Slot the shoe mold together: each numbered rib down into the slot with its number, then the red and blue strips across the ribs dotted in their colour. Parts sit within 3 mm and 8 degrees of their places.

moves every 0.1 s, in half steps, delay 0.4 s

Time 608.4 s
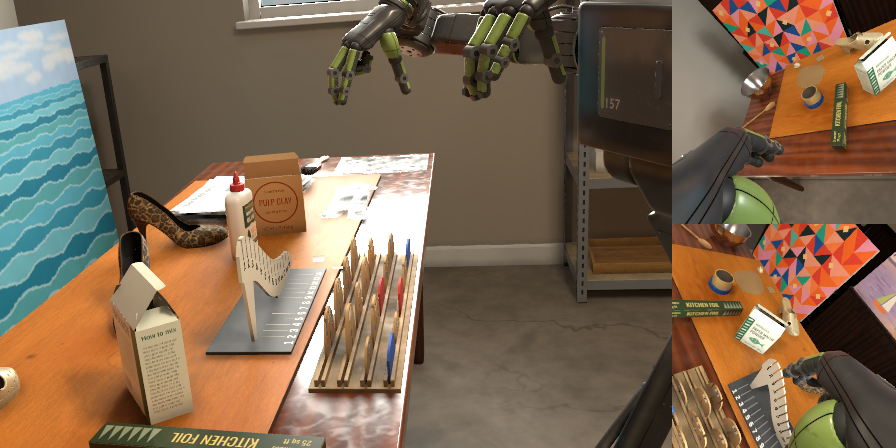C518 R515549573499600499407499462096t515488623i524605624m506606625r490540566l479539560e542533651 L553534477500600499593500537096t515512623i521394624m504394625r487393622l472396602e625516434

R533514472473506477500e507506511
R538512465470508472500e505510509
R543510458467512464500e505508509
R549508456464516458500e505512507
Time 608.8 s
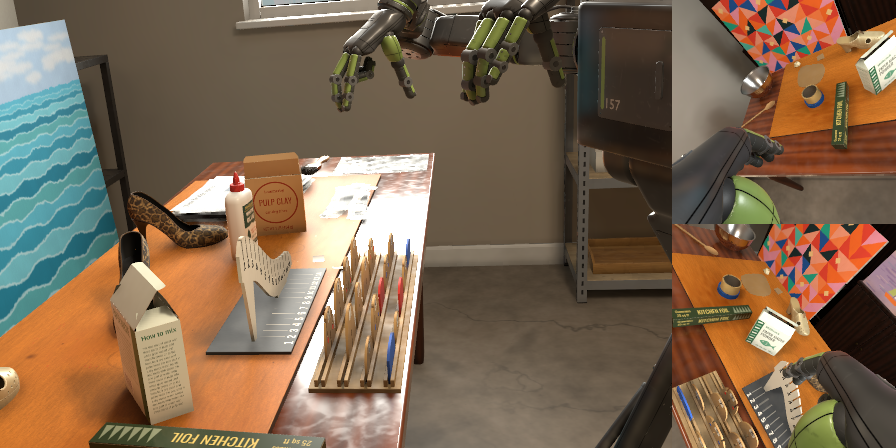C518 R518551568507599491407503464096t515488623i524605624m506606625r490540566l479539560e542534651 L552535476500600500593500538096t515512623i521394624m504394625r487393622l472396602e625516434

R553504455461518450500e508516513
R557496457459522445500e510516513
R557488459460526437500e512512517
R555480459460528426500e512512517
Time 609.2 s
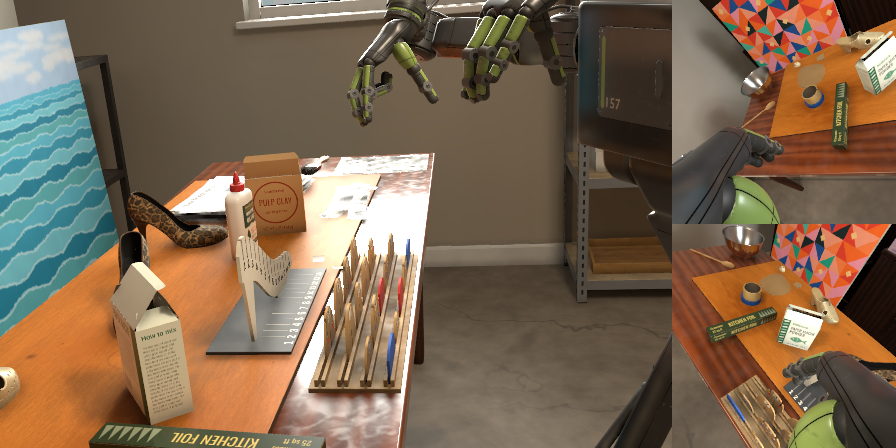C518 R526554560526592469407515468096t515488623i524605624m506606625r490540566l479539560e543535653 L552534476500600500593500538096t515512623i521394624m504394625r487393622l472396602e625516434

R550472461459532418500
R542464464461536412500
R530454470464538404500
R515444476464538394500e514512516
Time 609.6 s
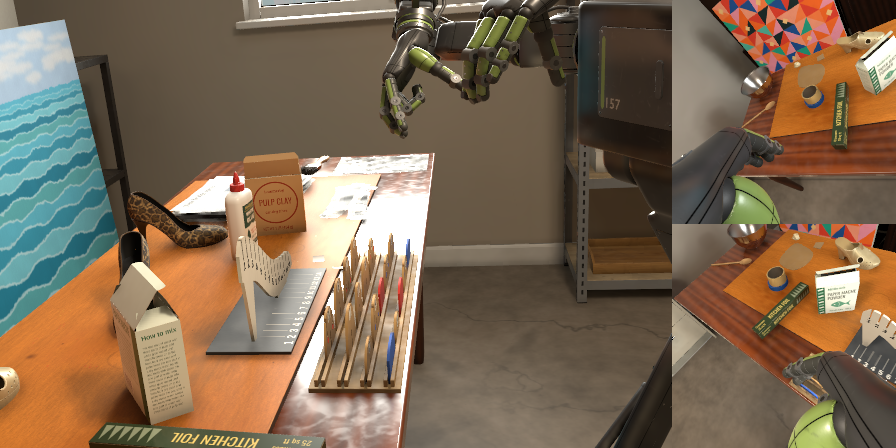C518 R539553549550562440414544474096t515488623i524605624m506606625r490540566l479539560e545538656 L552535476500600500593500538096t515512623i521394624m504394625r487393622l472396602e625516434

R497436480462540388500e516506518
R474430487460540388500
R453428494458538388500
R432428503456536393500
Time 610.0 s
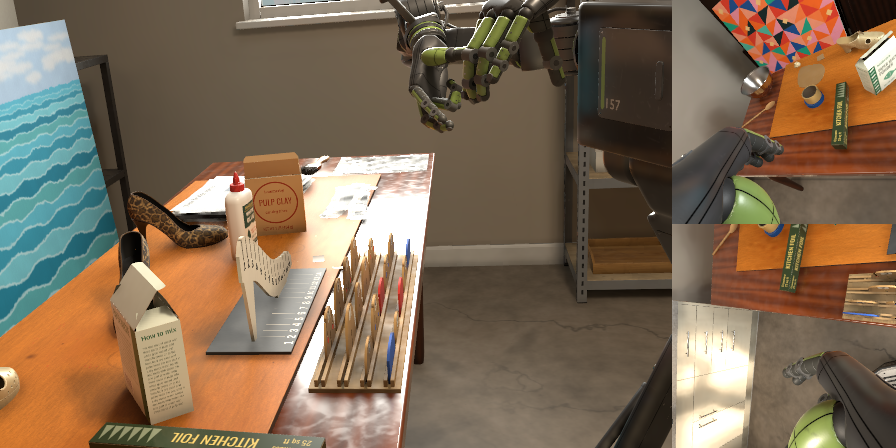C518 R548543540553504415451583473096t515488623i524605624m506606625r490540566l479539560e548542659 L552534476500600500593500538096t515512623i521394624m504394625r487393622l472396602e625516434

R417434513455536397500
R404446524453536397500
R398466535451536399500
R395486546451536399500
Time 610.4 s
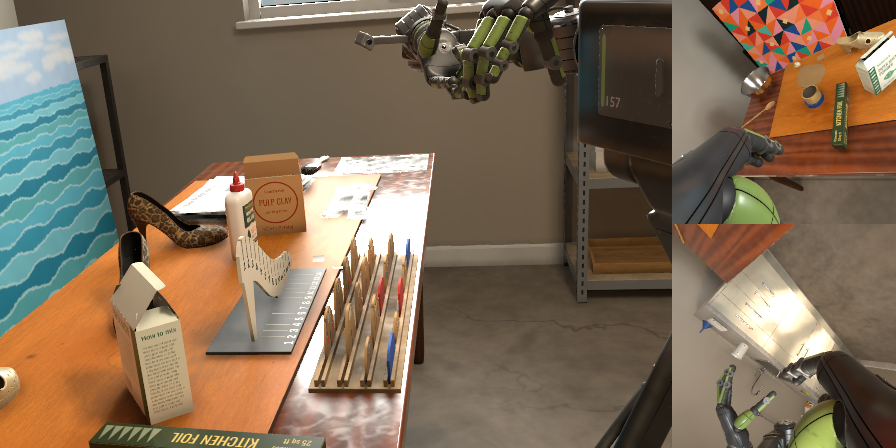C518 R540526537505450414516586451096t515488623i524605624m506606625r490540566l479539560e551544662 L553534476500600500593500538096t515512623i521394624m504394625r487393622l472396602e625516434

R398508553451536399500
R405528560449538402500e500506498
R415548565450540408500e500504498
R426562568451542411500e500504500
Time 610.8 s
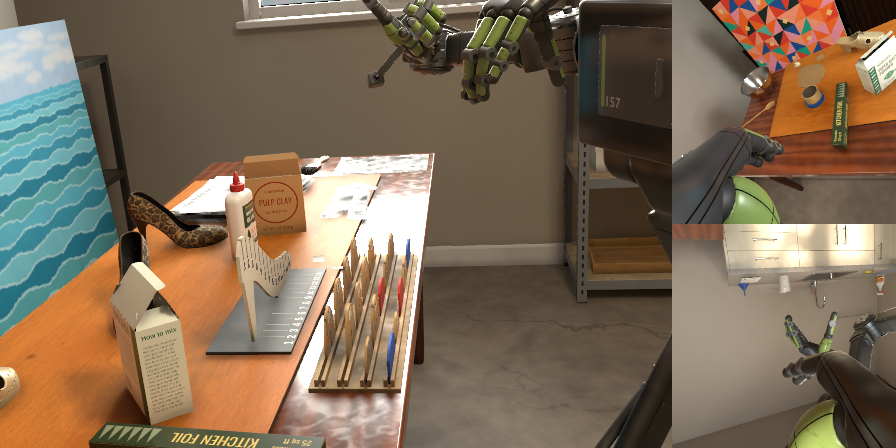C518 R517515543441445441548535419096t515488623i524605624m506606625r490540566l479539560e551545663 L552535476500600500593500538096t515512623i521394624m504394625r487393622l472396602e625516434

R440572570453544415500
R456580570456546421500
R472588568458546427500
R486588568463548432500
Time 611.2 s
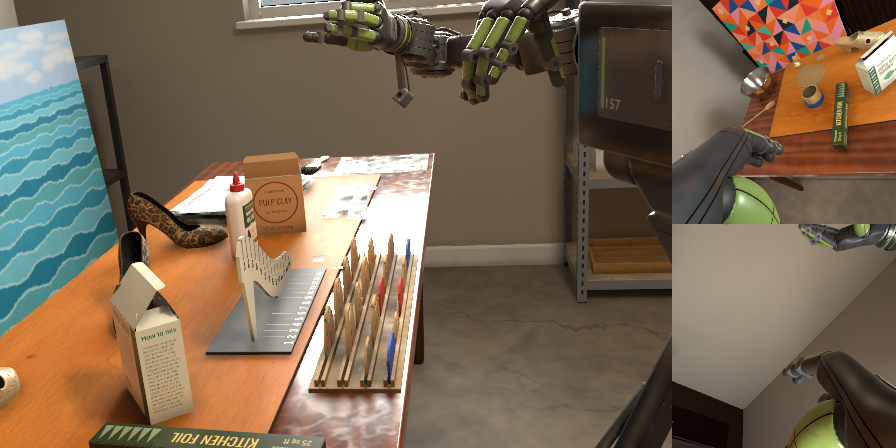C518 R495523557403490477525471408096t515488623i524605624m506606625r490540566l479539560e552547663 L552535476500600500593500538096t515512623i521394624m504394625r487393622l472396602e625516434

R500586566468550438500e498502496
R512580563471550443500e498500496
R522574560475550449500e498500498
R529566555480548454500
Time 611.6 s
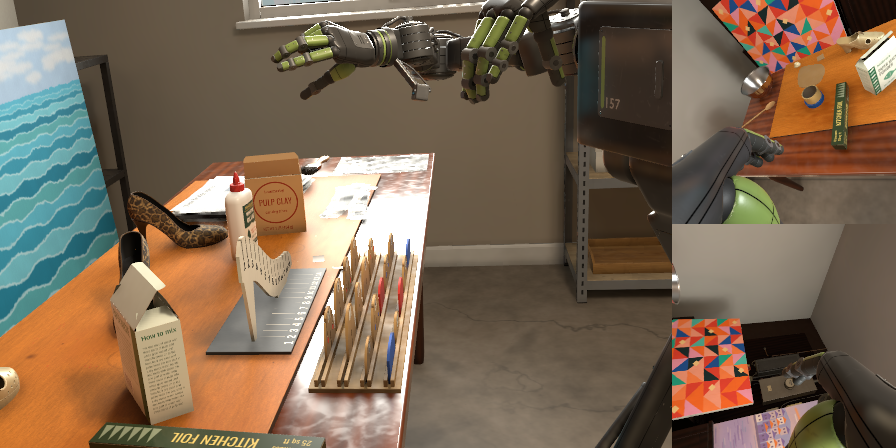C518 R484543573411545502469442425096t515488623i524605624m506606625r490540566l479539560e552548663 L552534476500600500593500538096t515512623i521394624m504394625r487393622l472396602e625516434

R535558550485544460500
R536550546489542463500
R538544542492538469500
R537536536495534474500
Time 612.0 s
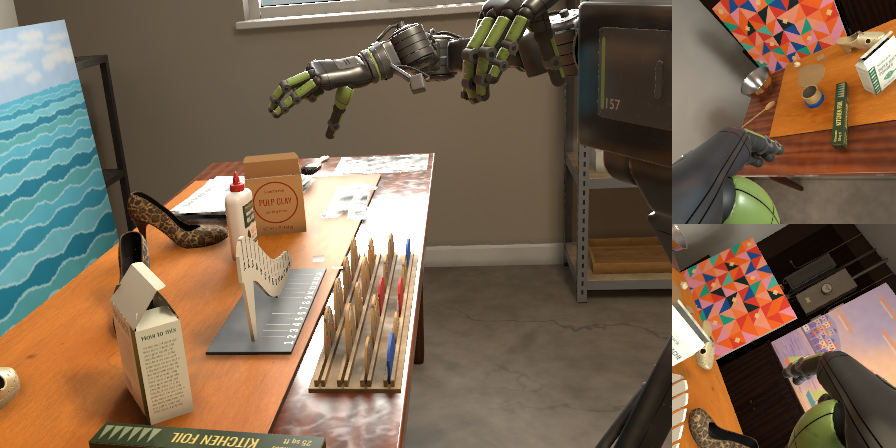C518 R487563587442580515423452458096t515488623i524605624m506606625r490540566l479539560e553549664 L552534476500600500593500538096t515512623i521394624m504394625r487393622l472396602e625516434

R534526530497528478500
R530520527499524480500
R525514521500520486500
R520510516501516490500
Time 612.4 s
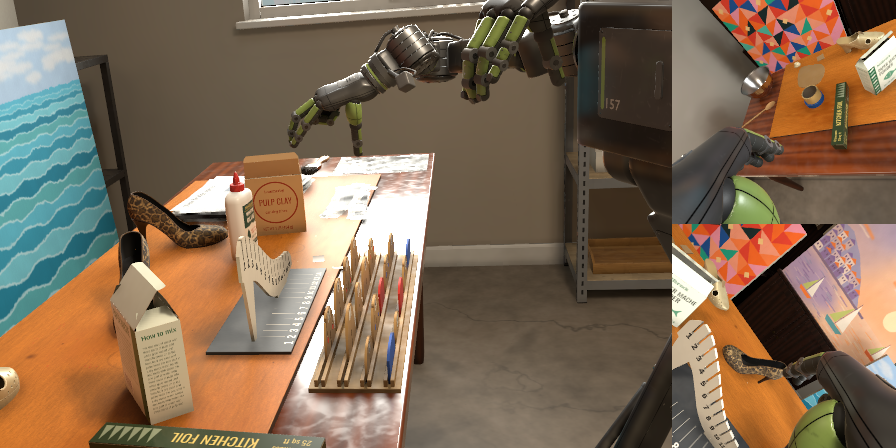C518 R495576597472594519404474489096t515488623i524605624m506606625r490540566l479539560e553549664 L552534476500600500593500538096t515512623i521394624m504394625r487393622l472396602e625516434

R515506510501510492500
R509502505
R504500501500502498500
hold
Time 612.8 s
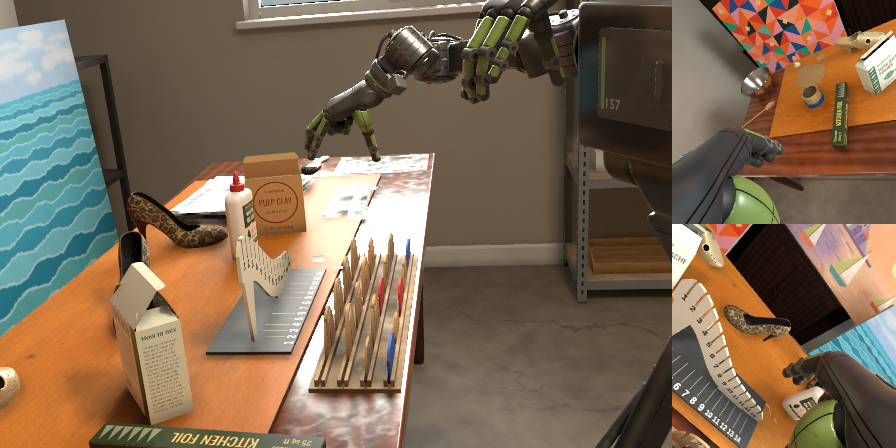C518 R502581603490597521401488508096t515488623i524605624m506606625r490540566l479539560e553550664 L552534476500600500593500538096t515512623i521394624m504394625r487393622l472396602e625516434

hold
hold
hold
R504496499
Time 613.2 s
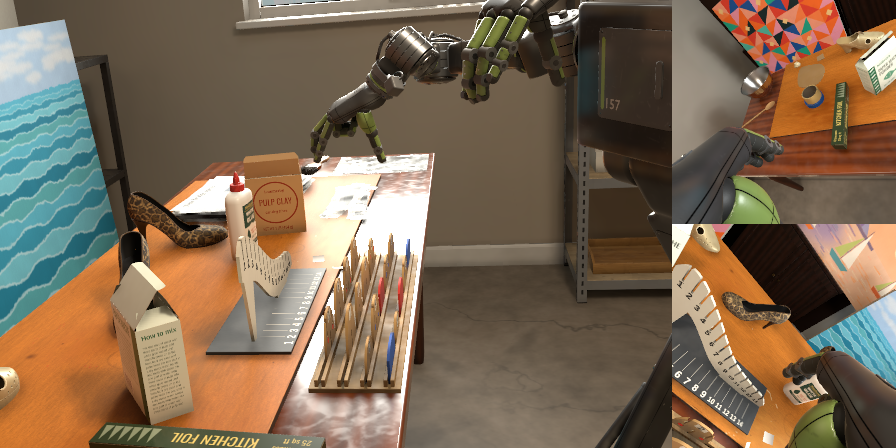C518 R504582605495597522401492513096t515488623i524605624m506606625r490540566l479539560e553550664 L552534476500600500593500538096t515512623i521394624m504394625r487393622l472396602e625516434

hold
R504496499
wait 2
R504500501t500501500i500499500m500499500
R517516508t500512501i500485501m500488500
R532538514i500485501
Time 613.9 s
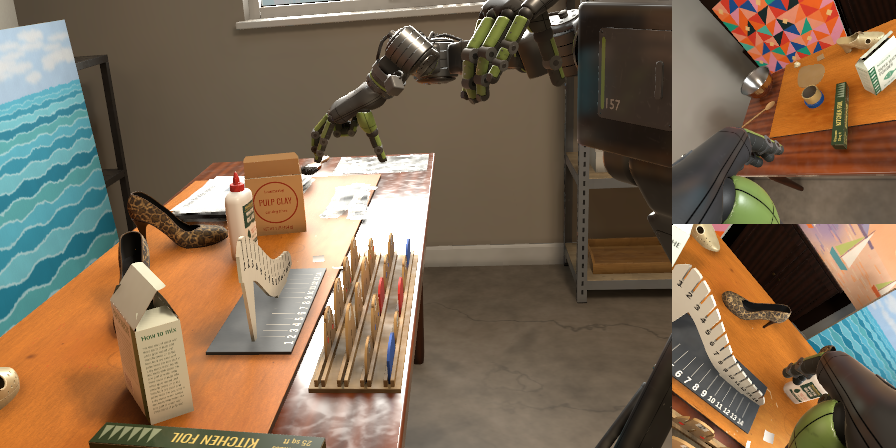C518 R504582605495598522401492513096t515488623i524605624m506606625r490540566l479539560e553550664 L552534476500600500593500538096t515512623i521394624m504394625r487393622l472396602e625516434

R547564522500500502500t500514501i500487500m500488500
R558586527t500511500i500489500m500488500
R564598530t500512500i500488500m500488500
R562600530500500502500t500513500i500488500m500488500
R556590527t500512500i500488500m500488500
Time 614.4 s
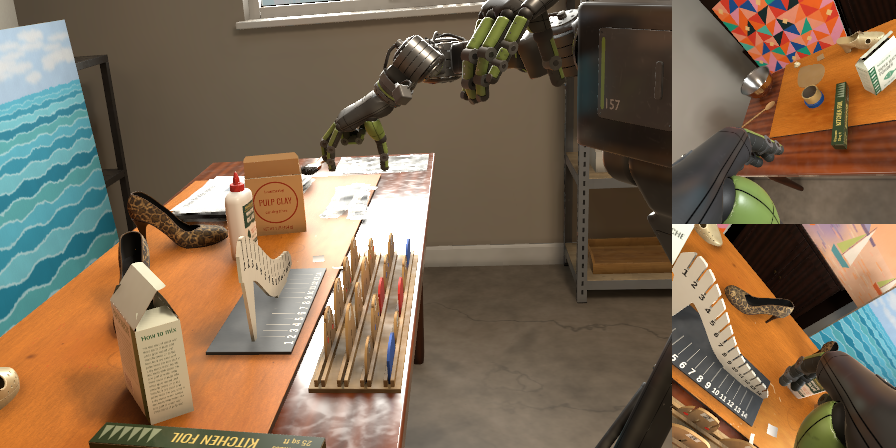C518 R508588607494597522401491513080t515499624i524591625m506596625r490540566l479539560e555550666 L552535476500600500593500538096t515512623i521394624m504394625r487393622l472396602e625516434

R549578522t500510500i500488500m500488500
R534560514t500509500i500488500m500488500
R519542508t500509500i500489500m500488500
R510522503t500510500i500494500m500489500
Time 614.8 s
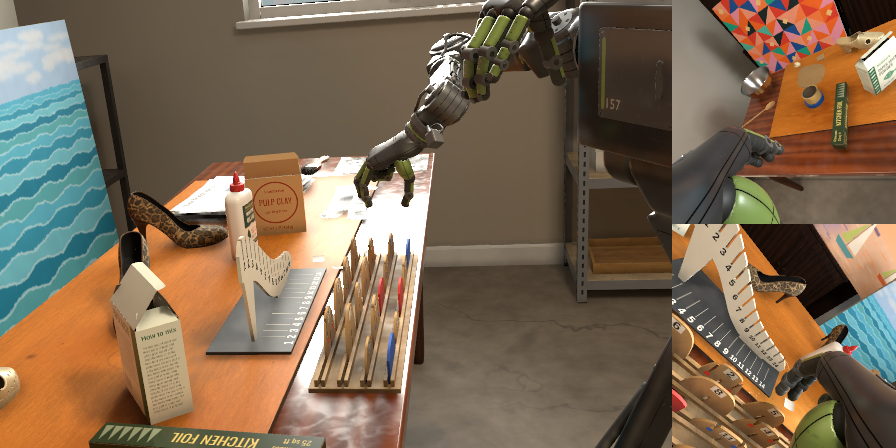C518 R521609613493597522401490513051t515513625i524577625m506581625r490540566l479539560e565551673 L553534476500600500593500538096t515512623i521394624m504394625r487393622l472396602e625516434

R504506501t500510500i500496500m500494500
Rt500504500m500496500
Rt500502500m500499500
R502504500t500504499i500497499m500497499r500500499l500500499
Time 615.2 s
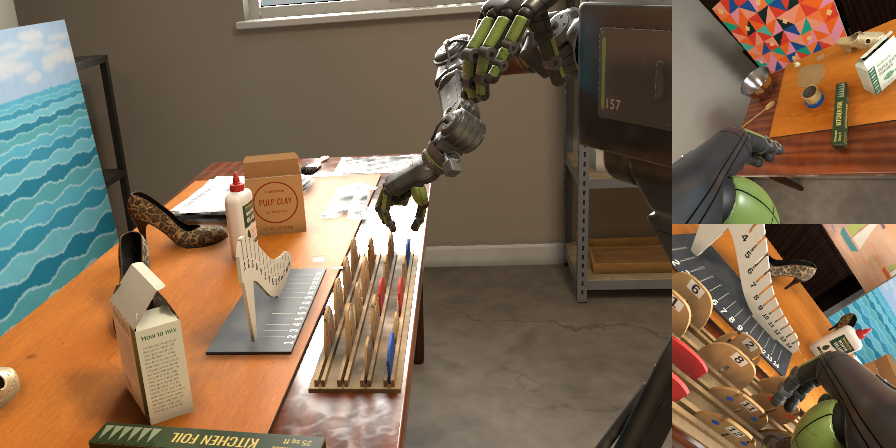C518 R527622616493597522401490513025t515525625i524563626m506566626r490540566l479539560e567552674 L552534476500600500593500538096t515512623i521394624m504394625r487393622l472396602e625516434

R500538498500502500500t500502500i500500499m500500499
R499572496i500501500e484536482
R502566498m500501500e486530484
R502540500
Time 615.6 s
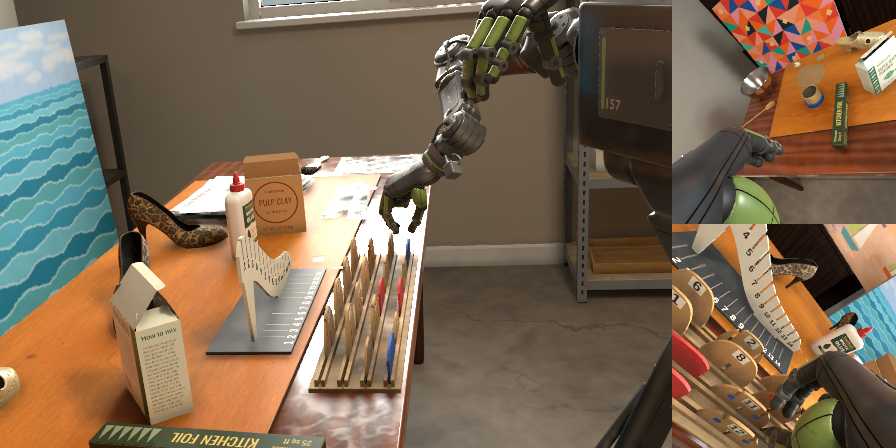C518 R527622616493597522401490513014t515531625i524561626m506561626r490540566l479539560e567553674 L552534476500600500593500538096t515512623i521394624m504394625r487393622l472396602e625516434

R504532499
R502528500i500499500
R502518500
hold
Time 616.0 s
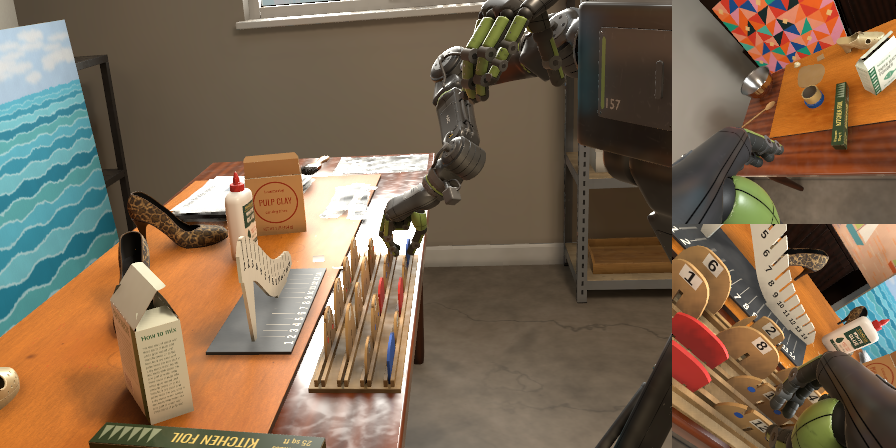C518 R527635616493597522401490514013t515533625i524561625m506561625r490540566l479539559e565558672 L552535476500600500593500538096t515512623i521394624m504394625r487393622l472396602e625516434

hold
Rt500506500i500495500m500496501
hold
Rt500506500i500495500m500495500
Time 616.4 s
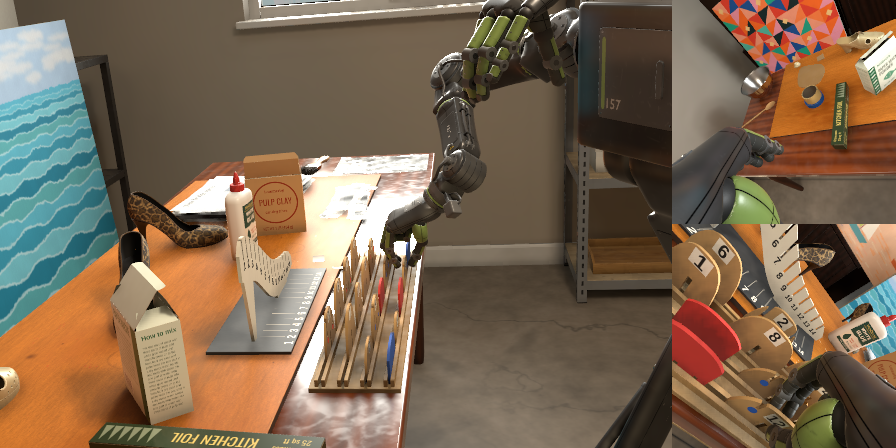C518 R527640616493597522401490514013t515533625i524560625m506561625r490540566l479539559e564561670 L553534476500600500593500538096t515512623i521394624m504394625r487393622l472396602e625516434

Rt500506500i500494500m500494500
Ri500494500m500494500
Rt500503499i499498499m500499499
Rt501508497i499497498m500498498
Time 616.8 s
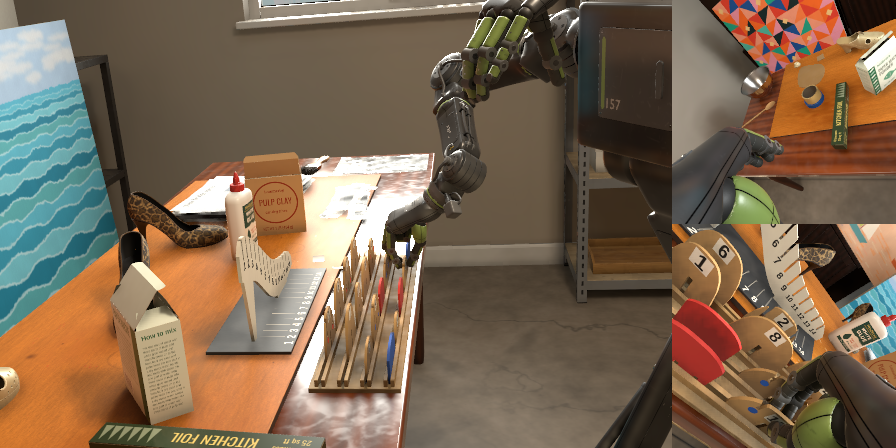C518 R527640616493597522401490514004t515538625i524556626m506557626r490540566l479539559e564561670 L552534476500600500593500538096t515512623i521394624m504394625r487393622l472396602e625516434

Rt501513495i498496497m500497497r500500497l500500498
Rt501514495i498494497m500495497l501500497
R502492500r500500497
R502468500i499493498m499494497r500500497l501501498
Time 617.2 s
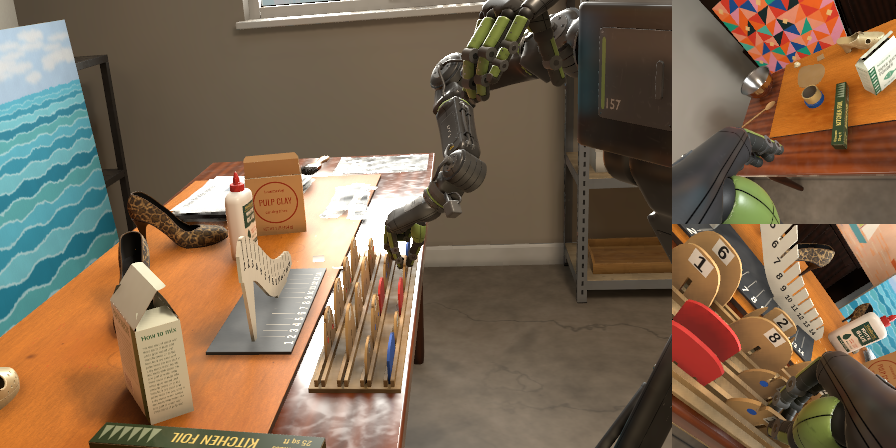C518 R527640616493597522401490514001t515538625i524554626m506554626r490540566l479539559e564561670 L552534476500600500593500538096t515512623i521394624m504394625r487393622l472396602e625516434

R502442500500498500500r500500497l500500498
R498420500500488500500l500500498
R490410501500476500500r500500497l500500498
R470422504500462500500
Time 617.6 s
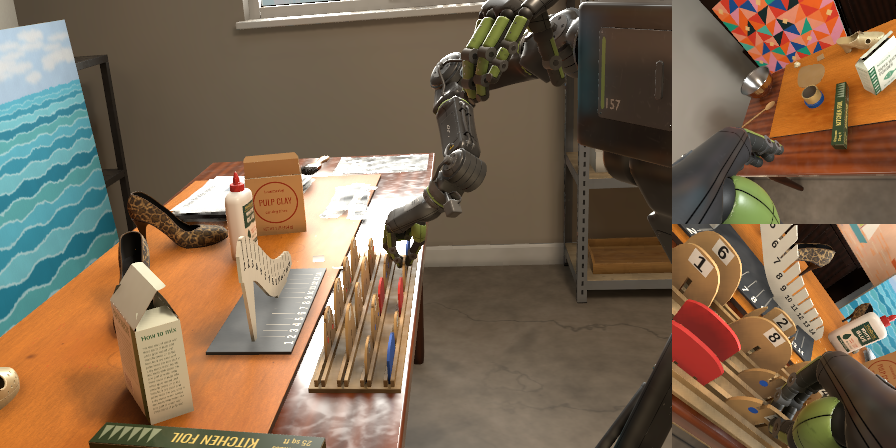C518 R527639616493597522401490514000t515540624i523555625m507555625r490540563l479539556e564561670 L552534476500600500593500538096t515512623i521394624m504394625r487393622l472396602e625516434

R452444506500452500500r500501497l500501498
R438466508500448500500
R429478509500446500500
R425488510500446500500t502512496r500501499l500501499
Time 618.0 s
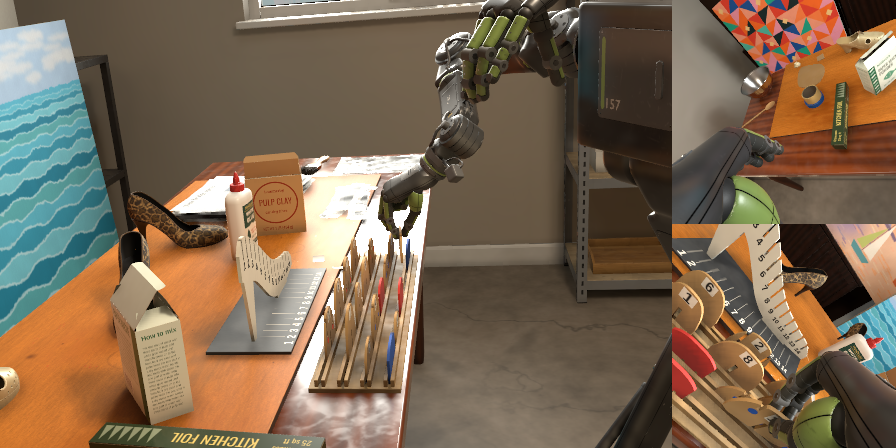C518 R525622616491597521400490501000t515540625i524554626m506555625r490540559l479540554e568551675 L552534476500600500593500537096t515512623i521394624m504394625r487393622l472396602e625516434

R427494511500448500500
R433496511500452502500
R438496508498456502500r499502499
R444496507500460502500
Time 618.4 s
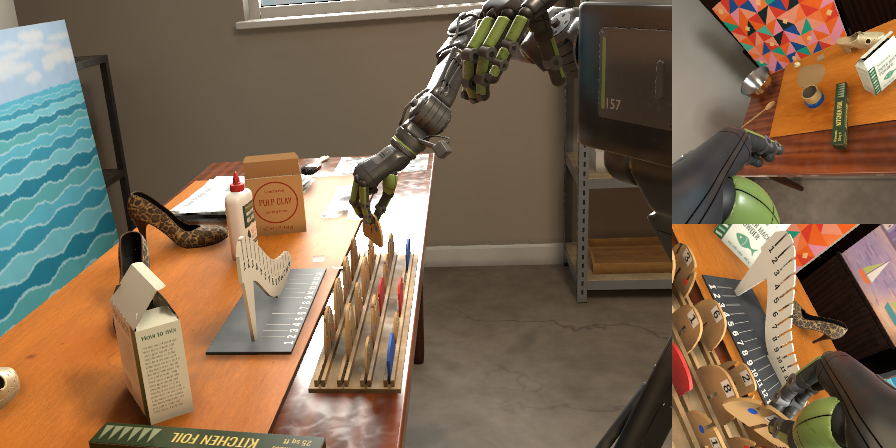C518 R511615618484597517408491463000t515540625i524554626m506555625r490541557l478541552e575540680 L552534476500600500593500538096t515512623i521394624m504394625r487393622l472396602e625516434

R448496507500464502500
R450496506500464500500
R448498507500462500500
R444496507500460502500
